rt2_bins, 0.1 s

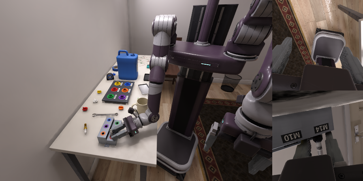R 553 -205 56, 80 -55 -25, 57 82 0, 30. L 510 222 249, 0 0 -100, 0 -100 0, 94. Base. Camera 796 121 589, -67 -49 -56, -58 82 -2

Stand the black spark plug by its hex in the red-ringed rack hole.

0 123 131 133 128 128 128 173 128 128 128 128 128 128 0 128 128 128
